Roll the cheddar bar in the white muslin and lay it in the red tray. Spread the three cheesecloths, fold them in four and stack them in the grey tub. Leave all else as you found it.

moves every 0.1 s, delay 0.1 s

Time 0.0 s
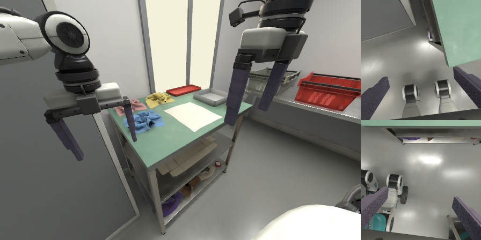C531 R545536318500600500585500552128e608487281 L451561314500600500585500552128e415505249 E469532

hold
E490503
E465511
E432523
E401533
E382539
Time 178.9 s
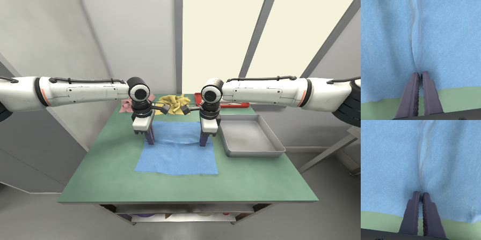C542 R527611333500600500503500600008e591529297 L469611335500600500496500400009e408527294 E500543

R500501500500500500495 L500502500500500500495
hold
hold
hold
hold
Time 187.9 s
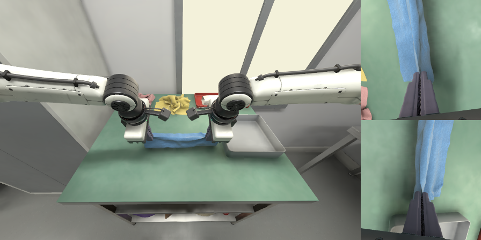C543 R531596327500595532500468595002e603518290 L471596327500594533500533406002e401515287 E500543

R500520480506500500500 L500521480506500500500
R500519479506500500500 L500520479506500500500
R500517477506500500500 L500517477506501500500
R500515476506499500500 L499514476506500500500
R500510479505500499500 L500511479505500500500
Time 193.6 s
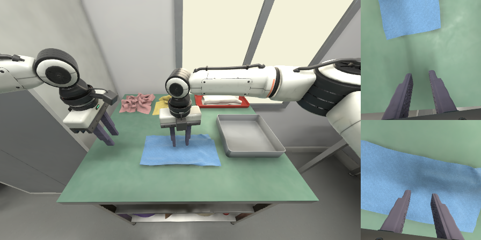C543 R502601325501600502600499508040e573525301 L440587320499599510500510401033e380518268 E500543

R498516501499508501500 L500500500
R500517500499504501500
R500517499500501500500
R500513500
R500508500
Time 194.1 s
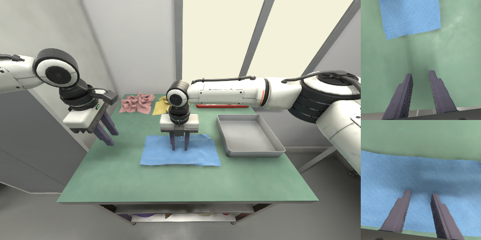C543 R501611325500600500600500498040e572531302 L440587320499599510500510401033e380518268 E500543

hold
hold
R500501500
R500501500500500500493
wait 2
R500501500500500500504
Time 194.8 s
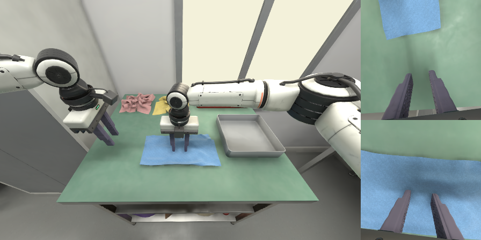C543 R501611325500600500600500498033e572531302 L440587321499599510500510401033e380518268 E500543

hold
hold
R500501500500500500495
hold
R500501500500500500493
R500501500500500500504
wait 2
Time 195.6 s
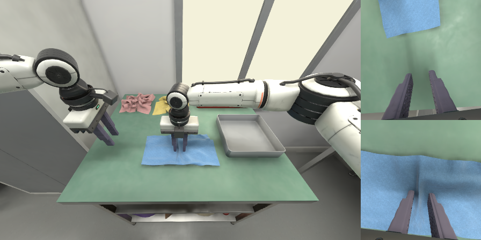C543 R501611325500600500600500498028e572531302 L440587321499599510500510401033e380518268 E500543

R500501500500500500495
hold
R500501500500500500494
hold
R500501500499500500493
hold
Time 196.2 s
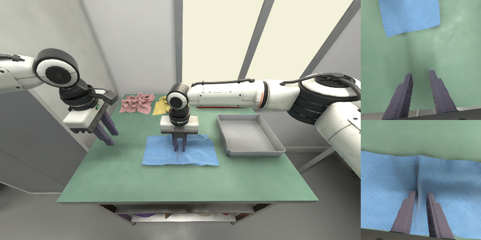C543 R501611325500600500600500498016e572531302 L440587321499599510500510401033e380518268 E500543

hold
hold
R500501500500500500495
hold
hold
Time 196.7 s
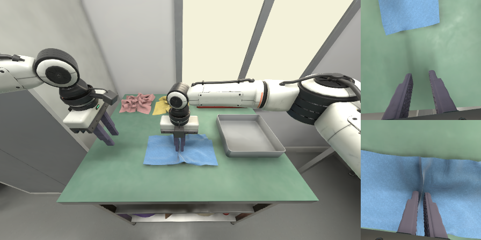C543 R501611325500600500600500498011e572531302 L440587321499599510500510401033e380518268 E500543

hold
R501501500500500500495
R501501500500500500495
hold
R500501500
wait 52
R500494500
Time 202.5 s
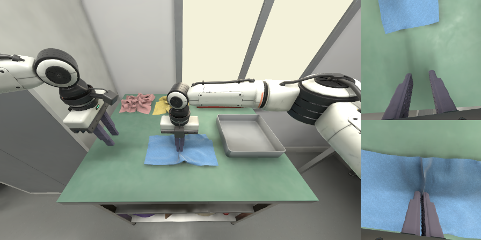C543 R501611325500600500600500498004e572531302 L440587321499599510500510401033e380518268 E500543

R500486500e500488499
R500475500e500485499
R500468500e501482498
R500466500e500482498
R500467500
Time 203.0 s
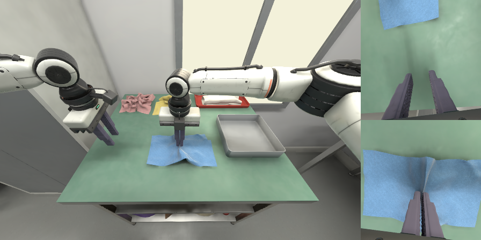C543 R502600325500600500600500498004e572525302 L440587321499599510500510401033e380518268 E500543

R500466500
R500466500
R501467501
R503467502
R505467503
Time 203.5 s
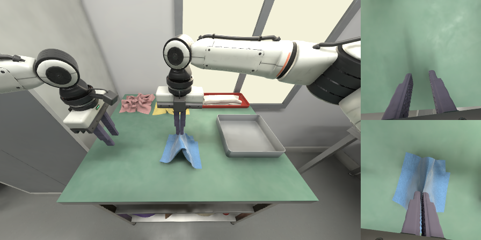C543 R502580326500600500600500498004e573516300 L440588320499599510500510401033e380518268 E500543

R506468502
R506474502e501485495
R504482502
R502490502
hold
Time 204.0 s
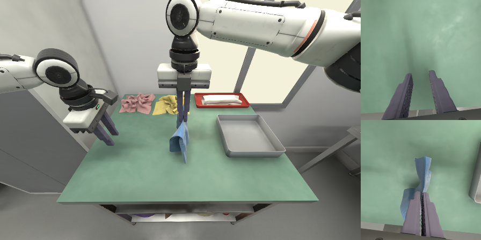C543 R505567327500600500600500498004e573510298 L440587320499599510500510401033e380518268 E500543

hold
hold
hold
hold
hold
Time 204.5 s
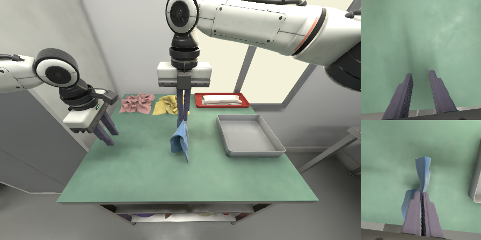C543 R505567327500600500600500498004e573509298 L440587321499599510500510401033e380518268 E500543

hold
hold
hold
hold
hold
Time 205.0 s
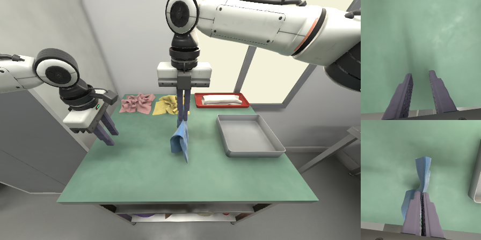C543 R505567327500600500600500498004e573509298 L440587320499599510500510401033e380518268 E500543

hold
hold
hold
hold
R504497501
R509494502
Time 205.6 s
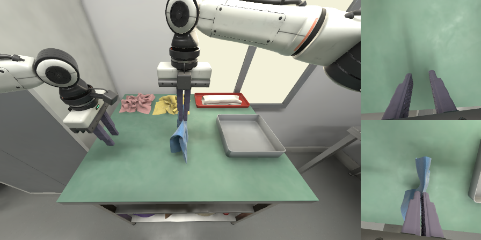C543 R505567327500600500600500498004e573509298 L440587320499599510500510401033e380518268 E500543

R514490503
R517488504500499500500
R522486505
R525485506500499499500
R526487508
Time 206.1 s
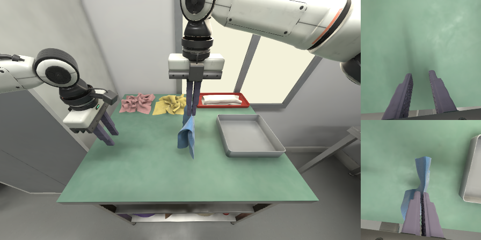C543 R514561329500600500600500499004e581508296 L440587320499599510500510401033e380518268 E500543

R527490508500499500500
R527494509
R528497510e517500494
R528499511500500500500e516500494
R528499512e516502494
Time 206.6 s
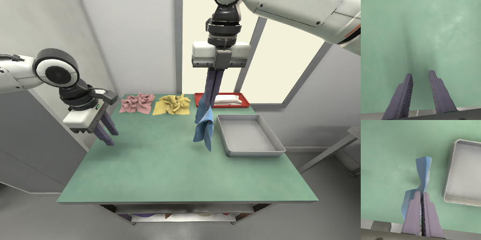C543 R527557334500600500600500500004e588508293 L440587320499599510500510401033e380518268 E500543

R528499513e514503495
R528500513500500500500e514503494
R528500511
R528499510500500501500
R528500508
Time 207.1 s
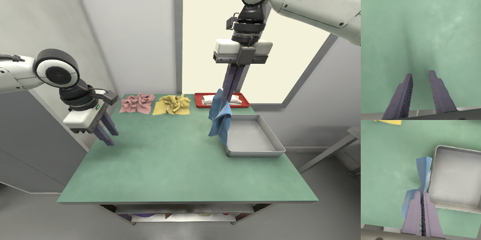C543 R544557341499600500600501500004e597510290 L440587320499599510500510401033e380518268 E500543

R528503505500500501500
R526508503500500501500
R525514502501500502500
R523519501501500503500
R521522501500500503500
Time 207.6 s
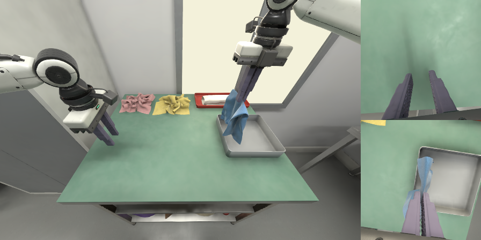C543 R559561343496600500600504500004e608515285 L440587320499599510500510401033e380518268 E500543

R517524501500500503500
R515526500500500503500e515511491
R515525500500500503500
R516524500500500503500
R517524500500500504500
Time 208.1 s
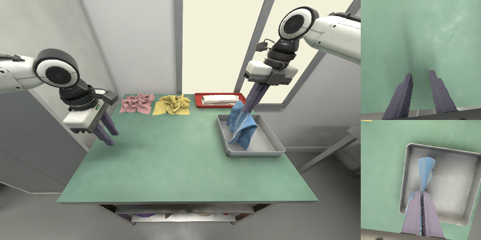C543 R568575343489599500599511500004e616522281 L440588321499599510500510401033e380518268 E500543

R517524500500500504500
R518523500500500503500
R518523500500500503500
R518523500500500504500
R518523500500500504500
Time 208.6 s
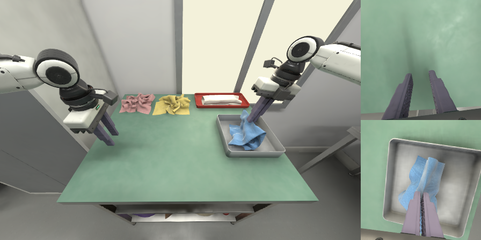C543 R578588343483598500598517500004e622530275 L440588320499599510500510401033e380518268 E500543

R518523500500500504500
R517524500500500504500
R517524500500501504500
R518522500500501503500e506507493
R517519500500500503500e505503494
